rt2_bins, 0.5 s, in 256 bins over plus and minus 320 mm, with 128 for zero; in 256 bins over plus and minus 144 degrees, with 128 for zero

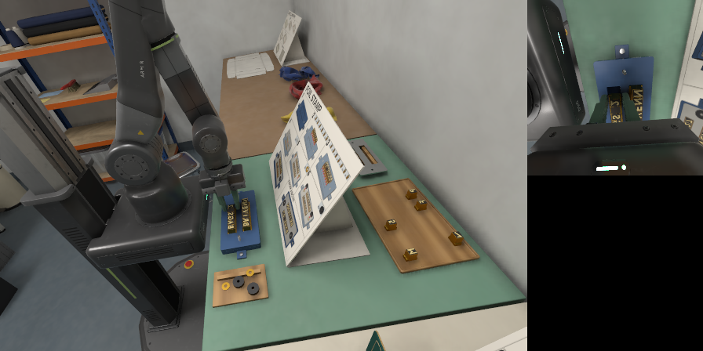R 259 -44 37, 0 0 -100, 100 0 0, 26. Base. Camera 370 -568 541, -1 78 -62, 98 -10 -14

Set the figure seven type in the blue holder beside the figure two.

0 141 123 160 128 128 124 194 128 128 128
